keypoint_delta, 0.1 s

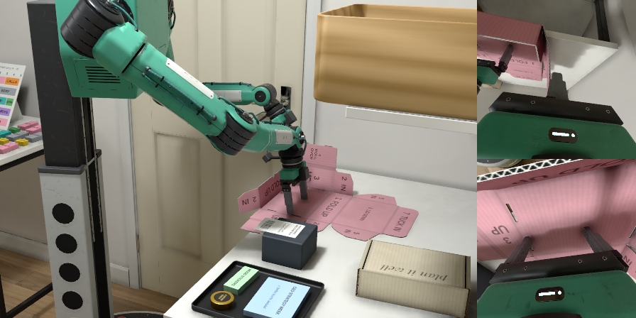R 187 733 1632, 15 99 -8, 45 0 89, 110. L 208 621 1859, 56 78 -28, 46 -1 89, 0. Base. Camera 749, 0 34 94, 100 -1 0

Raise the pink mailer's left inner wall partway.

R498520499499500496501500505 L496484471486512506486512506 B500500500
